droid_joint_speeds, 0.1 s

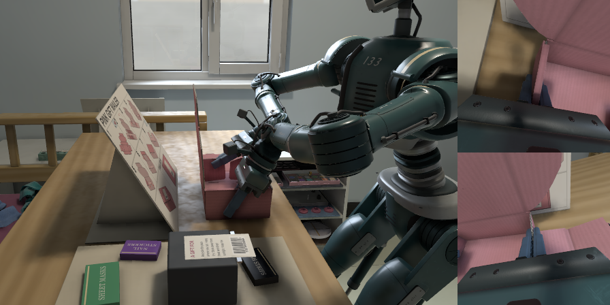R joints 67 47 -102 132 -4 -81 96, 454 -131 58, 87 8 -48, 9 -100 0, 2. L joints 81 35 -103 121 43 -79 94, 444 98 24, 51 -1 -86, 0 -100 0, 9. Torso joints 336. Base. Camera 555 1003 458, -11 -94 -31, -99 11 2

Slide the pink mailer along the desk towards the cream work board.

[0.00, -0.01, 0.00, 0.00, 0.00, -0.01, 0.00, 0.97, 0.00, 0.01, 0.00, 0.00, 0.00, 0.01, 0.00, 0.94, 0.000, -0.004, 0.040, 0.00]
